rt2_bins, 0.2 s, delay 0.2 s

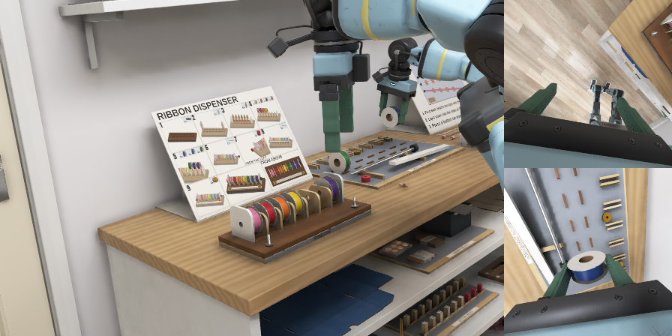R 410 -730 131, 18 -11 -98, 85 -48 21, 62. L 393 284 319, 0 0 -100, 0 -100 0, 110. Base. Camera 240 1131 523, 32 -91 -28, -95 -30 -8

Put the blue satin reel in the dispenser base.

0 134 167 129 128 129 128 140 128 128 128 128 128 128 0 128 128 128
